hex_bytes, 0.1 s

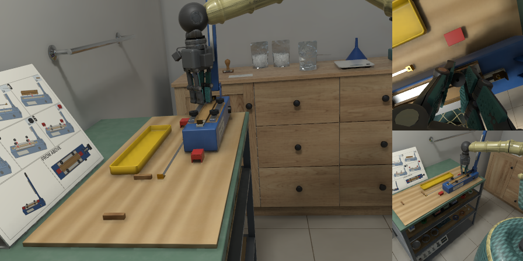R -9 249 1225, 0 100 0, 75 0 66, 21. Base. Camera 353, -3 28 96, 100 10 0

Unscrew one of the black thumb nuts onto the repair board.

8008008007FF803560E3A800800800
